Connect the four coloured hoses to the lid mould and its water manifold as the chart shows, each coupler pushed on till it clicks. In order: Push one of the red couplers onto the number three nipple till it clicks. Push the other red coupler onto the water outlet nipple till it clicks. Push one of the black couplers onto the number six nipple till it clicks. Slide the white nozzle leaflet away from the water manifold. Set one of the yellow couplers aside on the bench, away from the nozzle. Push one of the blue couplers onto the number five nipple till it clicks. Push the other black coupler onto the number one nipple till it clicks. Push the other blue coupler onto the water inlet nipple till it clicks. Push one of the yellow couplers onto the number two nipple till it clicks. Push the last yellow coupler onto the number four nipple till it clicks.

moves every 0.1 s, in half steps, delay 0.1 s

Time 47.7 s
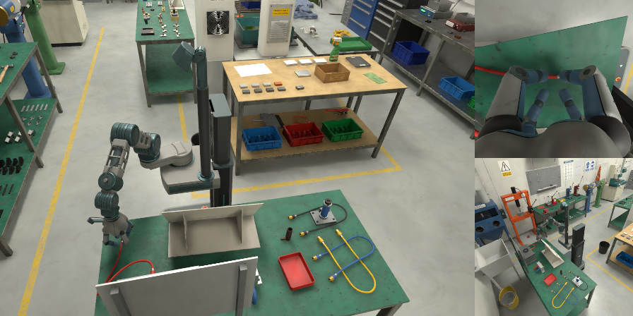C541 R377807457500600501568500573036t500473657i527500657m500528657r472500658e386706519

R498528500
R499520502
R500510502
R500506500
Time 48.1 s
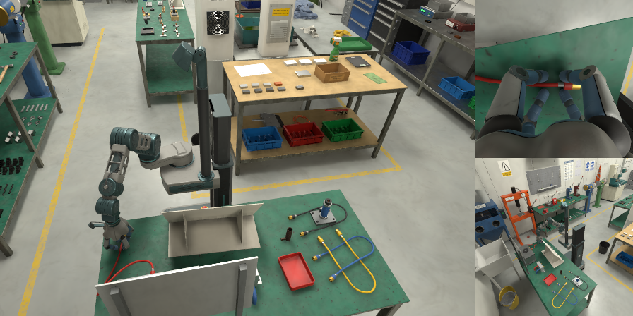C541 R377813457499600502568499573036t500473657i527500657m500528657r472500658e386709516

R500504500
hold
hold
Rt500511500i488500500m500488500r511500500
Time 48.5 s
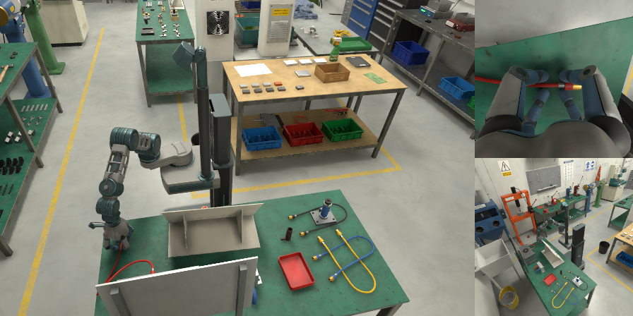C541 R377813457499600501568500573036t500473657i527500657m500528657r473500657e386709516

hold
Rt500508500i492500500m500491500r508500500
Rt500505497i491500496m500492496r508500496
Rt500511495i482500491m500483492r516500492
